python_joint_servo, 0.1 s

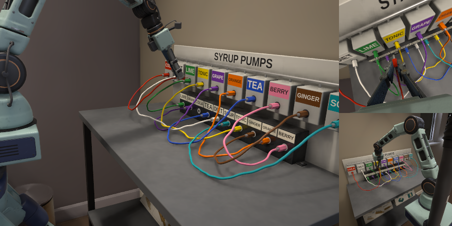R joints -10 21 6 97 -23 37 39, 638 105 1062, 50 -7 -87, -14 -99 0, 14. Torso joints 336. Base. Camera 49 -891 1221, 47 84 -27, 88 -48 2
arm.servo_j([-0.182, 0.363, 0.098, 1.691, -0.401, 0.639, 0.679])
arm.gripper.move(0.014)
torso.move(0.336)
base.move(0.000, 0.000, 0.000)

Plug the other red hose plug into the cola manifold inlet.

arm.servo_j([-0.116, 0.437, 0.156, 1.634, -0.353, 0.592, 0.504])
arm.gripper.move(0.000)
